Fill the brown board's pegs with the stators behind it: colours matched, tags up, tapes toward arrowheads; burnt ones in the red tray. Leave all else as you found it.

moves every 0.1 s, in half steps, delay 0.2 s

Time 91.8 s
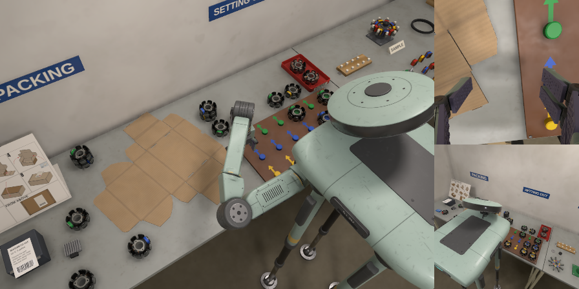C555 R522782438501600501584499555093e526740346

R449500472499426501500
R422502477499424501500
R396500466500422500500
R378500454500424500500
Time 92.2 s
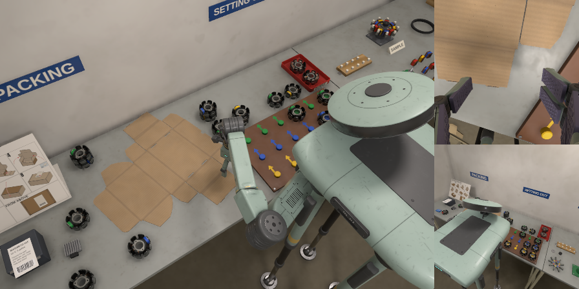C555 R511782426500600500541500591093e538728340

R368502435499424501500e492508503
R370504421499424501500e490514502
R376504410499424501500e493508502
R385504400499426501500
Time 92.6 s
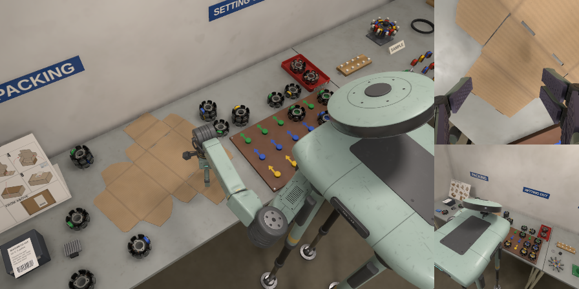C555 R485783414501600500484500599093e537728341

R397506391499424501500
R411506388497424503500
R425504388497424503500
R436504388500424503500
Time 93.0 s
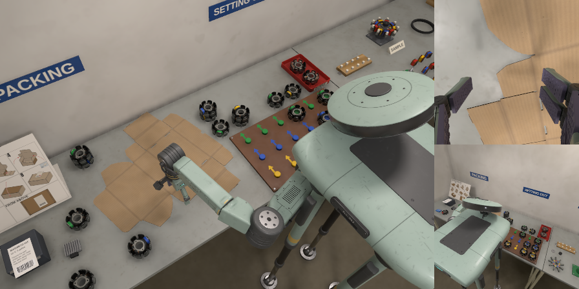C555 R464783395502600501438501579093e536729341

R445506396500426503500
R448508402499424501500
R439512413497424500500
R424518423499428501500
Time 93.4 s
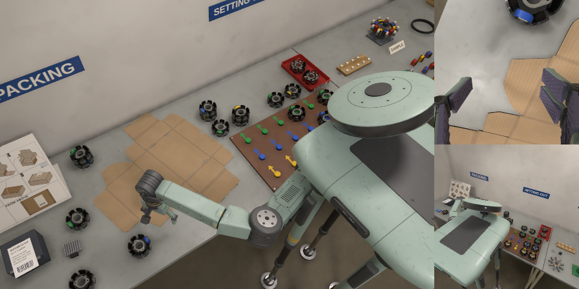C555 R448784368500600501403500525093e534729342

R423522442499440501500
R444524463499460501500
R470516482499478501500
R489508495
